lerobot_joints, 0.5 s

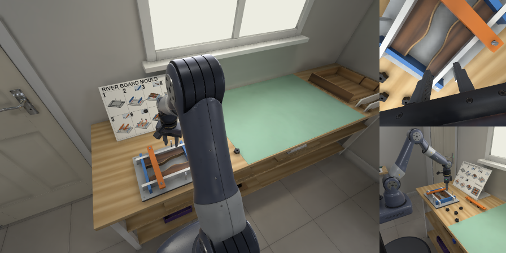R joints 3 40 88 1 52 32, 519 -20 896, 0 1 -100, 57 82 0, 40. Torso joints 496. Base. Camera 15 119 1524, 64 -30 -71, -42 -91 0
{"j1.pos": 2.8, "j2.pos": 40.1, "j3.pos": 87.7, "j4.pos": 0.5, "j5.pos": 52.3, "j6.pos": 31.8, "grip.pos": 36, "t1.pos": 496.0, "forward.pos": 0.0, "left.pos": 0.0, "turn_left.pos": 0.0}

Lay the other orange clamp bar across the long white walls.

{"j1.pos": 12.1, "j2.pos": 52.5, "j3.pos": 64.1, "j4.pos": 0.1, "j5.pos": 63.4, "j6.pos": 54.2, "grip.pos": 36, "t1.pos": 496.0, "forward.pos": 0.0, "left.pos": 0.0, "turn_left.pos": 0.0}
